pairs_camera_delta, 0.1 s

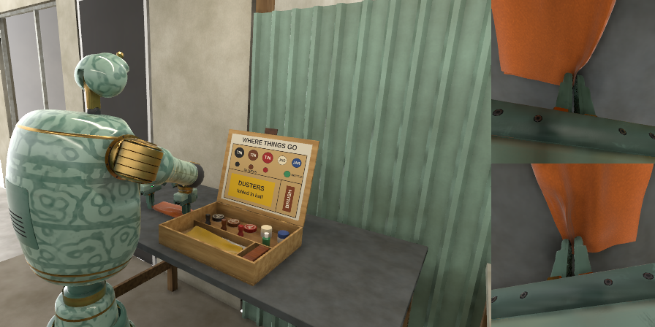R -268 239 1462, -2 96 26, 50 -22 84, 6. L -462 206 1570, -2 96 27, -50 23 -84, 5. Base. Camera 599, 4 -97 -23

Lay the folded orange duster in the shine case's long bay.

R: position x=+2 y=+1 z=+2 rotation rx=+0.0 ry=+0.0 rz=-0.1 grip=-6 | L: position x=+1 y=+1 z=+2 rotation rx=+0.1 ry=+0.0 rz=+0.0 grip=+1 | base forward=+0 left=+0 turn_left=+0.0
